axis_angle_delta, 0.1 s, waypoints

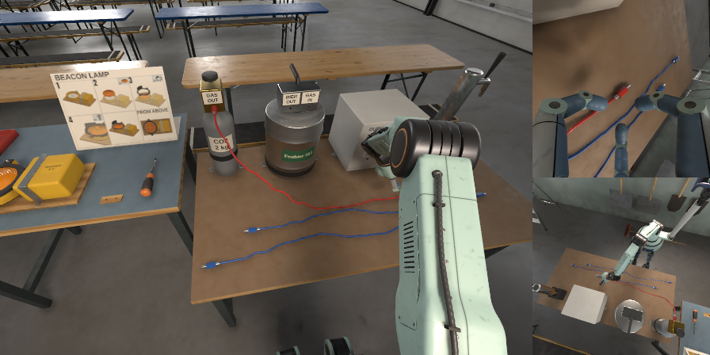R 536 -407 99, -2 -63 -78, -81 -44 38, 42, tips 0 -29 133, 25 14 133, -25 15 132. Base. Head -10 48. Camera 52 196 755, 66 -12 -74, -17 -98 0

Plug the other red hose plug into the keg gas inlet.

position: 0.3 -3.2 -0.9; rotation: -0.27 -0.61 -0.75 4.1; gripper: 4.1; thumb: 0.0 0.1 0.0; index: -0.1 0.0 -0.1; middle: 0.1 0.1 0.0
base: 0.0 0.0 0.0
head: -0.2 0.0
